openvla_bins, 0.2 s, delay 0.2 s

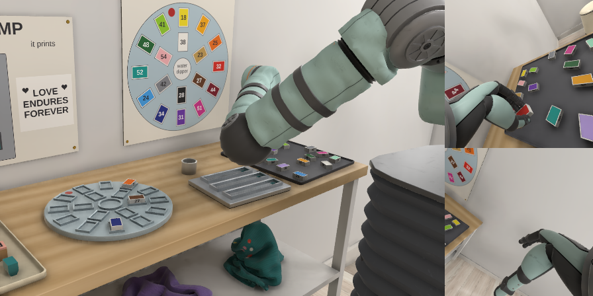R 431 -298 1271, -5 95 31, -55 -29 79, 81, tips 13 -10 103, 18 89 104, 3 90 105. L 96 -18 1169, -5 93 36, -4 35 -93, 14, tips 12 -26 104, 17 -52 106, 3 -53 105. Base. Camera 1199, 5 -95 -31

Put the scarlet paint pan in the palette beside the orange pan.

128 128 128 128 128 128 255 128 128 128 128 128 128 128 128 128 97 136 97 130 101 119 1 128 128 128 128 128 128 128 128 128 128 128 128
